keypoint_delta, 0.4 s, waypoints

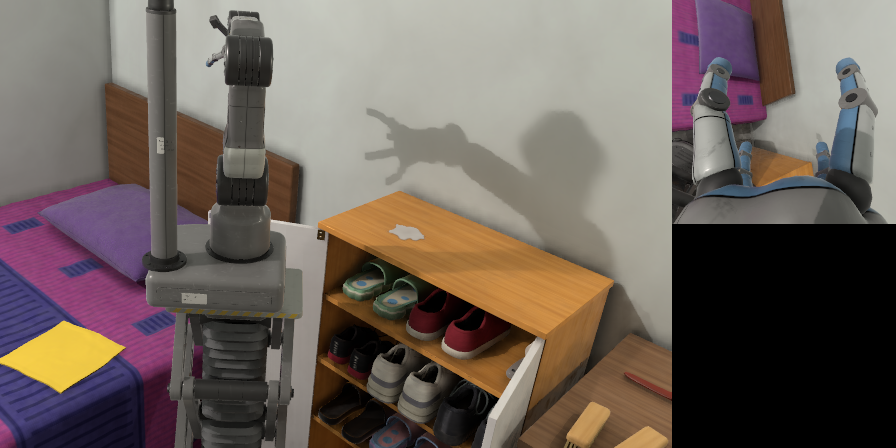R -197 450 1778, -12 57 81, 99 0 15, 126, tips 0 -73 123, 72 0 123, 0 72 123, -72 0 123. Camera 1279, 4 44 90, 100 -9 0

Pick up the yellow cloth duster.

R489508503515508492477503498t500512500i488500500m500488500r512500500
